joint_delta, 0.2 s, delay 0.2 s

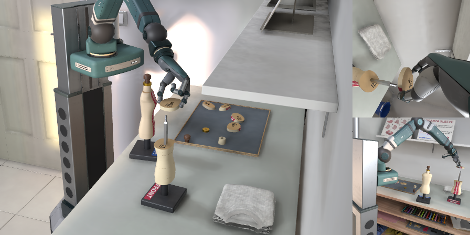R joints 21 36 82 10 -52, 731 -273 354, 20 -58 -79, 95 31 1, 38, tips 16 9 125, 14 82 126, 6 44 68. Torso joints 730. Base. Camera 1542 -1178 861, -60 68 -42, 74 67 3

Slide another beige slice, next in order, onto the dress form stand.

R505509488496500486t499503500i501497500m500500500 B500500500
